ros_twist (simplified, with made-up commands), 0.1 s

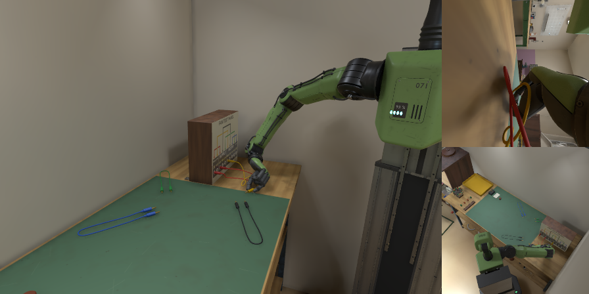R 231 -452 11, 81 19 -56, -12 98 16, 8, tips 11 31 124, 15 64 125, 6 43 74, -10 40 66. Base. Camera 918 271 478, -57 -77 -28, -81 59 1

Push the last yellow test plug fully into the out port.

twist: {linear: {x: 0.000, y: -0.002, z: -0.004}, angular: {x: 0.00, y: 0.00, z: 0.00}}
gripper: {position: 0.009}
thumb: {thumb_x: 0.007, thumb_y: -0.009, thumb_z: -0.005}
index: {index_x: 0.000, index_y: 0.000, index_z: 0.000}
middle: {middle_x: 0.000, middle_y: 0.000, middle_z: 0.000}
ring: {ring_x: 0.000, ring_y: 0.000, ring_z: 0.000}
cmd_vel: {linear: {x: 0.000, y: 0.000}, angular: {z: 0.00}}
